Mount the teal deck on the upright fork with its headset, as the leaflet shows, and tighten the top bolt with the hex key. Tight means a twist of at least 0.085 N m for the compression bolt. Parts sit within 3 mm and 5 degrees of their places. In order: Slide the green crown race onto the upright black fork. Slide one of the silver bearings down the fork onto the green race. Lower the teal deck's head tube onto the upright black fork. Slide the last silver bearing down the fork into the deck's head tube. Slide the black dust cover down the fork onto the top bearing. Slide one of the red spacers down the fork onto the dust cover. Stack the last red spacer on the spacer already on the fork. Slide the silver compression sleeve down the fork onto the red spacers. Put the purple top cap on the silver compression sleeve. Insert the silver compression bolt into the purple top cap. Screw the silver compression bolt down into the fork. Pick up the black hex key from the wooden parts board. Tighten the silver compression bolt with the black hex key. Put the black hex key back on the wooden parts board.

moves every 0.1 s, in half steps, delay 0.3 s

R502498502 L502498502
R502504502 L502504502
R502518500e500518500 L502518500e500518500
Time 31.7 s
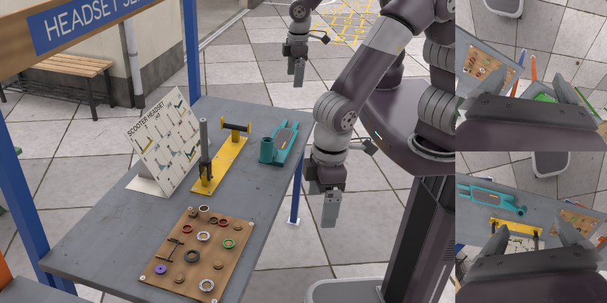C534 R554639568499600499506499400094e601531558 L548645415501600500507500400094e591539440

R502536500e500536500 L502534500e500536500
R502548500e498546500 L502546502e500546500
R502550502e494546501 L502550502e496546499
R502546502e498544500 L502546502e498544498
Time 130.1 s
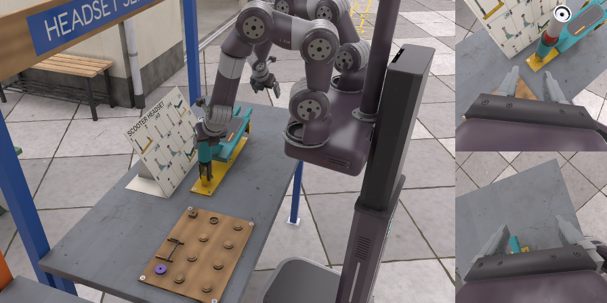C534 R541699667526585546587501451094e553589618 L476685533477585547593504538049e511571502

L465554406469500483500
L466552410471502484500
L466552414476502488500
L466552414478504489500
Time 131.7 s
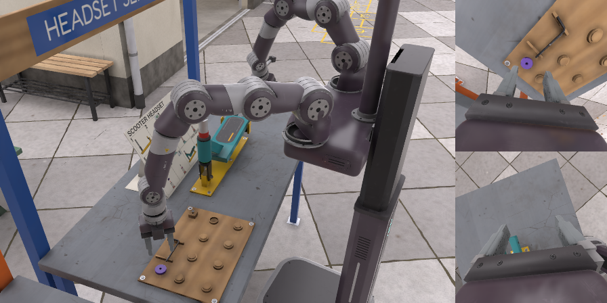C534 R541699666526585546587501451094e553589618 L446732462501600501598499522052e477614471

L502510502
hold
hold
hold
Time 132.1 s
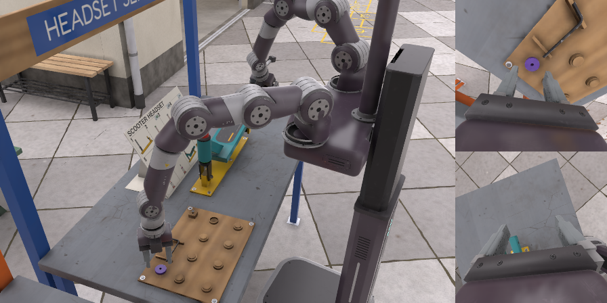C534 R541699666526585546587501451094e553589618 L446738461501600500598499522052e477619471

hold
L502512502
L503526506
L503532506
L502528502
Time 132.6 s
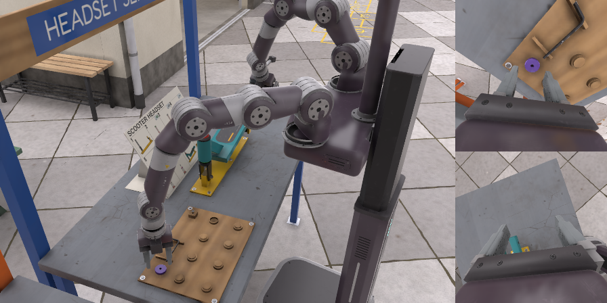C534 R541699666526585546587501451094e553589618 L446739461500600500598500522052e477620471

L502520500
L502512500500502502492
L502504502
hold
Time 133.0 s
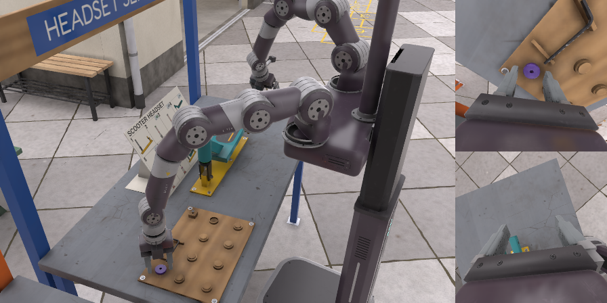C534 R541699666526585546587501451094e553589618 L446746462501600500598499522052e477626471

L502498500
L502498500
L502498500500498500479
hold
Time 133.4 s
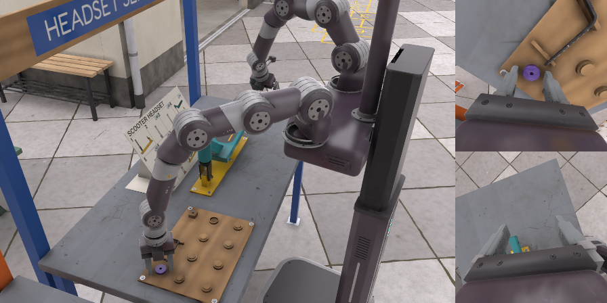C534 R541699666526585546587501451094e553589618 L446747462500600500598500521044e477627471

L502498502500500500500
hold
hold
L502498500
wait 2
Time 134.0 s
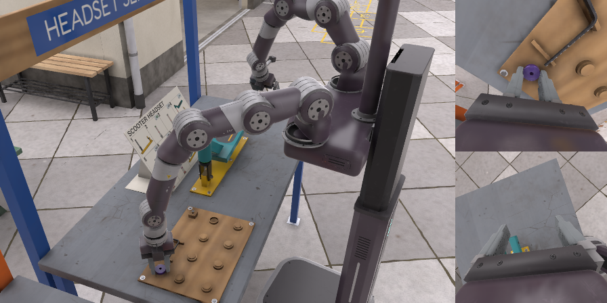C534 R541699666526585546587501451094e553589618 L446747462500600500598500522033e477627471

L502476502
L505454509
L511438535500498500500
L522436561500494500500
L527432581
L528428589502494498500
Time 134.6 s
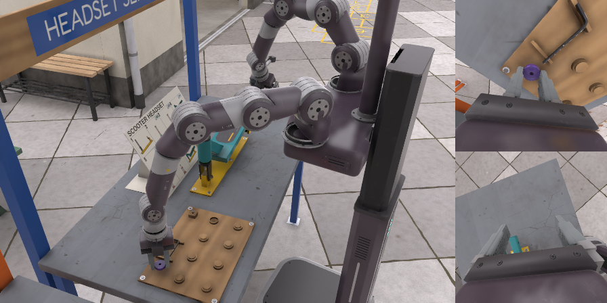C534 R541699666526585546587501451094e553589618 L447739465499600500598501522033e476619473

L528428591
L530428590502496498500
L531428592
L529428593
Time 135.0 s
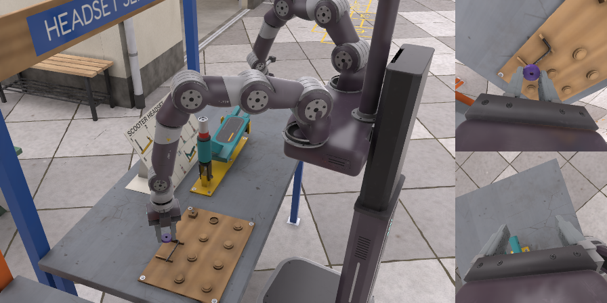C534 R541699666526585546587500451094e553589618 L451725482499600500597501526033e476602485

L531428592
L531428592
L530428590
L528430591
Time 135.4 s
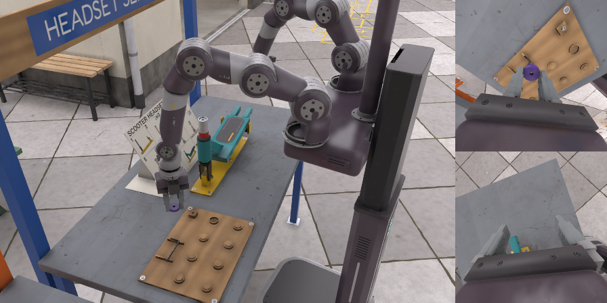C534 R541699666526585546587500451094e553589618 L457711501500600500596500527033e480587499

L528430591
L531428592
L531428592
L528428591
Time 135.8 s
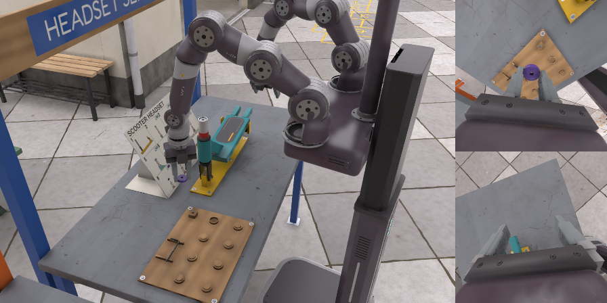C534 R541699667526585546587500451094e553589618 L462696519500600499596501527033e490574512

L528428591
L528428591
L528428591
L528432591502498500500
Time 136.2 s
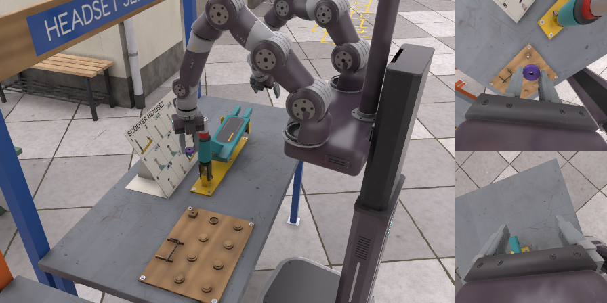C534 R541699667526585546587500451094e553589618 L468681538500600499596501527033e501565522

L528450589
L527476583
L521496568
L514510548
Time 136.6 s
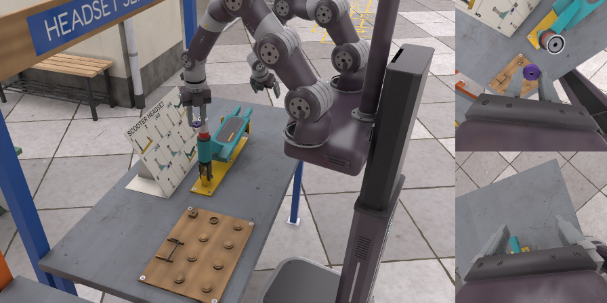C534 R541699667526585546587501451094e553589618 L473669557499600500596501528033e511560528

L508514527
L505512509
L502506502
hold
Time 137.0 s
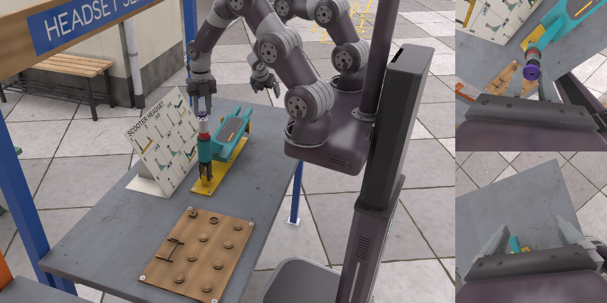C534 R541699667526585546587500451094e553589618 L476670568500600500596500528033e512563534

hold
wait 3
L501498496
hold
hold
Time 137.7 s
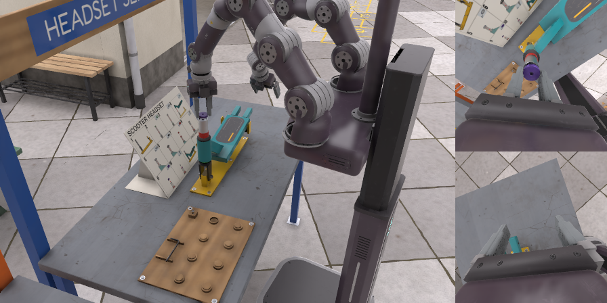C534 R541699667526585546587501451094e553589618 L476671569500600500596500528033e512563535

hold
L500504498
L500510498
L500512498
L502510498
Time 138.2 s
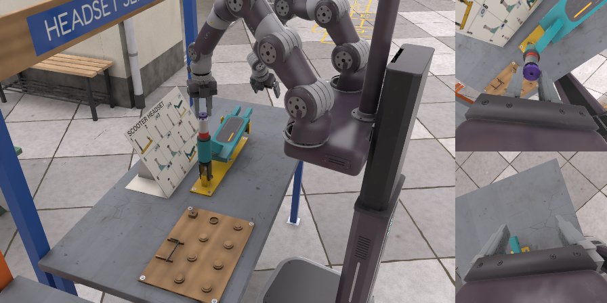C534 R541699667526585546587501451094e553589618 L476671568500600500596500528033e512563535

L502508498
L502506498
hold
L502502498500500500517
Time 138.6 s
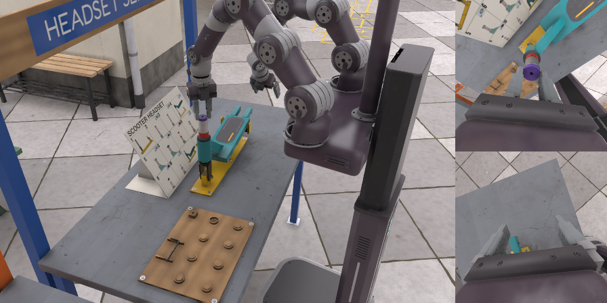C534 R541699667526585546587501451094e553589618 L476674568500600500596500528033e511565536

hold
hold
hold
L502498498
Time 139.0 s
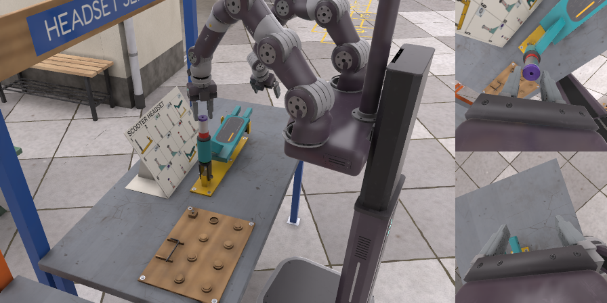C534 R541699667526585546587501451094e553589618 L476674568500600500596500528050e511565536

hold
hold
hold
L507492477
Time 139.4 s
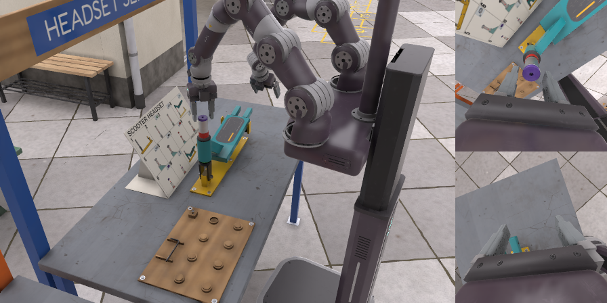C534 R541699667526585546587501451094e553589618 L476674568500600500596500528050e511565536

L515488451
L520484422
L522490406500498500496
L512516409500492498500
L498548423500484498494
